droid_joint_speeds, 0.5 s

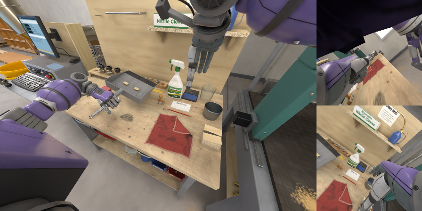R joints 129 12 -83 100 -104 96 -94, 456 71 1239, 0 0 -100, 100 0 0, 96, tips 15 -12 123, 21 106 124, 4 106 125, -13 107 122. L joints 36 65 -10 65 127 -100 -105, 387 411 1002, 15 -43 -89, 2 90 -43, 0, tips 65 -96 79, 23 -48 59, 5 -42 65, -12 -44 69. Torso joints 496. Camera 124 36 1396, 67 32 -67, 43 -90 0

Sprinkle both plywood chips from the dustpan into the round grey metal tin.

[0.01, 0.02, 0.01, -0.01, 0.02, 0.01, -0.04, 0.00, 0.000, 0.000, 0.000, 0.000, 0.000, 0.000, 0.000, 0.000, 0.000, 0.000, 0.000, 0.000, -0.10, 0.01, 0.07, 0.07, 0.05, 0.05, -0.03, 1.00, 0.000, 0.000, 0.000, 0.000, 0.001, -0.002, 0.000, 0.000, -0.002, 0.000, 0.000, 0.000, 0.000]
